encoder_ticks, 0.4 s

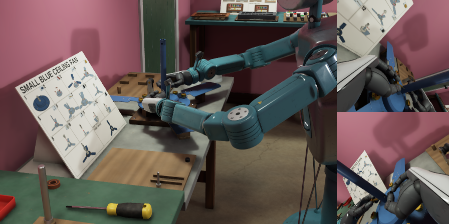R joints 76 39 -69 95 50 -13 107, 678 -25 102, 9 99 -13, 98 -11 -16, 2, tips 18 34 106, 19 57 108, 7 44 64. L joints 80 42 -72 86 137 -16 36, 683 62 104, -2 -100 3, -94 3 34, 5, tips 15 -34 124, 24 -54 126, 6 -54 125. Torso joints 97. Base. Camera 288 1520 616, 22 -91 -36, -97 -23 -2
2918,2487,1268,3124,2617,1904,3270,2,18,34,106,19,57,108,7,44,64,2954,2523,1232,3021,3608,1867,2453,5,15,-34,124,24,-54,126,6,-54,125,97,0,0,2048

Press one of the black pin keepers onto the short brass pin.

2918,2487,1268,3124,2617,1904,3270,0,18,36,104,19,53,106,7,44,63,2966,2512,1214,3025,3599,1886,2469,0,17,-46,121,21,-44,122,6,-51,124,97,0,0,2048
